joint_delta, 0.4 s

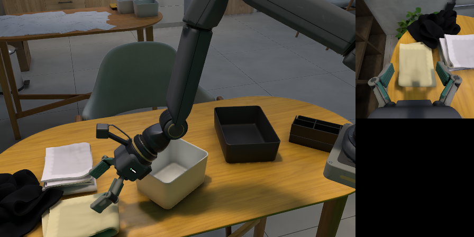R joints -4 63 12 108 142 37 -3, 596 221 88, 52 58 -63, 74 -67 0, 96. Camera 140 576 596, 48 -71 -51, -83 -56 0

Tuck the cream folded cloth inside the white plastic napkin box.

R479531493461521487498500
